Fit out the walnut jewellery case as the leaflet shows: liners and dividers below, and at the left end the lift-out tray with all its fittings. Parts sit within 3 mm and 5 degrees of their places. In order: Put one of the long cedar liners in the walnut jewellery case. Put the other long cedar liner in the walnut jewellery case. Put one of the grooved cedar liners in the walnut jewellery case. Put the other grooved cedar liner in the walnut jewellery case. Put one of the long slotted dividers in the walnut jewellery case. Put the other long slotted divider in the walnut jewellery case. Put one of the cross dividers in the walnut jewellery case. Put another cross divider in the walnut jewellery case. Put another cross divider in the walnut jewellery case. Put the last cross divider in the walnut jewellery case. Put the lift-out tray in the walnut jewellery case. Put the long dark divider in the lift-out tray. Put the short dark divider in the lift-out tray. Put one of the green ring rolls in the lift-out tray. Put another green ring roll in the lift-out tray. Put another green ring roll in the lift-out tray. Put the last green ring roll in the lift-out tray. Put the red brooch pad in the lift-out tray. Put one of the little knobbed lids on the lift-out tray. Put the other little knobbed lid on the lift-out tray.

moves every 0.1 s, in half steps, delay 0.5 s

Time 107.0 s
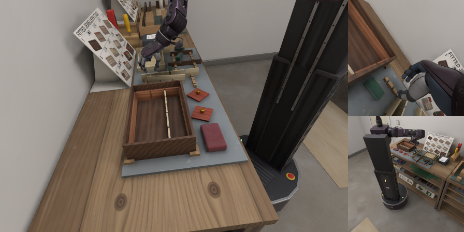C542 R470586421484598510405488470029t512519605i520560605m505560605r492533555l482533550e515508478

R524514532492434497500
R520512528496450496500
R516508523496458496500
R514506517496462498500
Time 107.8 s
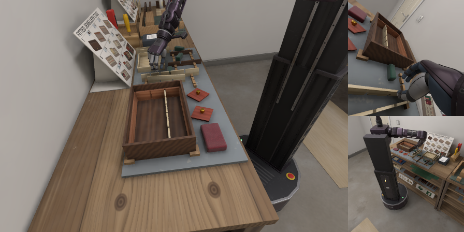C542 R478591433487598488454483413029t512519605i520560605m505560605r492533555l482533550e527506493

R514508517497464497500
hold
R506500500500494497500
R503498497
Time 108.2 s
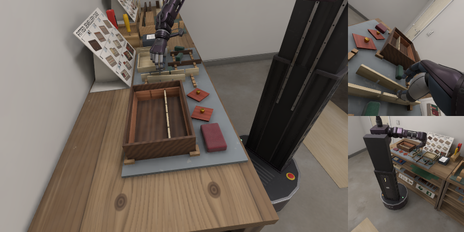C542 R481592437493598482478481404029t512519605i520560605m505560605r492533555l482533550e527508493

R501498499500500500500
hold
hold
hold
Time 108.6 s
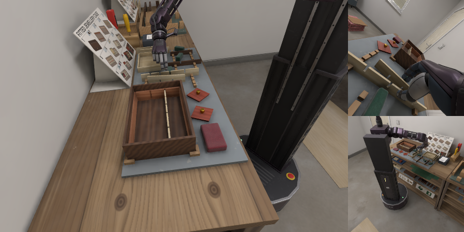C542 R483594441500598479502479402029t512519605i520560605m505560605r492533555l482533550e526512490

R500516497t500506500i500495500m500495500
R499534496
R499538496t500506500i500495500m500495500
R500528497t500505500i500495500m500494500
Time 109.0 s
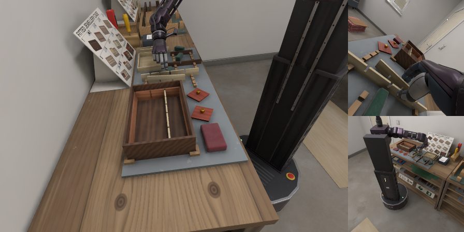C542 R483594441500598479503479402029t512519605i520560605m505560605r492533555l482533550e526512490

R501514499t500505500i500495500m500495500
Rt500505500i500494500m500494500
Rt500506500i500494500m500494500
Rt500505500i500494500m500494500
Rt500506500i500494500m500494500
